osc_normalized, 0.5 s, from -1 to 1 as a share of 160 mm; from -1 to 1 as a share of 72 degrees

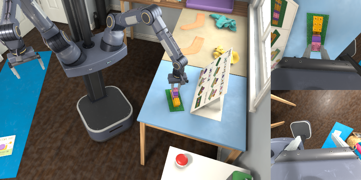R 301 -400 1182, 0 0 -100, 0 -100 0, 110. L 567 344 861, 0 0 -100, -45 -89 0, 31. Base. Camera 1221 -316 1886, -57 32 -75, 51 86 -3

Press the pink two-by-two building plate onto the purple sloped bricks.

[-0.001, -0.002, -0.001, 0.000, 0.000, 0.000, -1.00, 0.001, -0.004, -0.060, 0.000, 0.000, 0.000, 1.00, 0.000, 0.000, 0.000]
